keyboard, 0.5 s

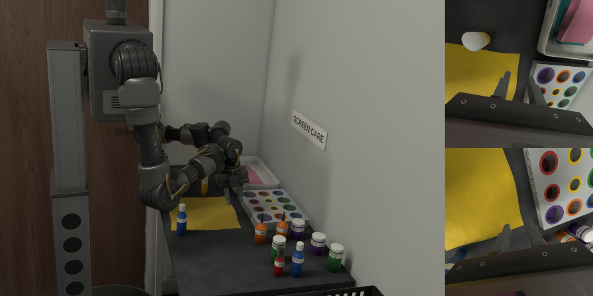R 97 707 1384, 18 98 3, 97 -18 16, 35. L 69 708 1553, 18 98 3, 97 -18 15, 35. Base. Camera 797, 3 34 94, 100 -7 0

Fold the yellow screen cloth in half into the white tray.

R> a48 f28 s14 k1 q2 j5 L> a52 f29 s16 k1 q2 j5
